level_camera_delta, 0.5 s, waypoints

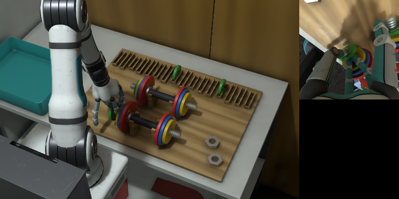R -177 1242 1142, 18 98 9, 89 -12 -45, 9, tips 0 -14 147, 91 -29 145, 7 10 146, -7 9 146, -89 -29 145. Base. Camera 1354, -2 73 69, 100 3 0

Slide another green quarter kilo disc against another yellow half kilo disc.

R501491500500500500518t500491499i510497494m506508500r493511500l490497494 B500500500
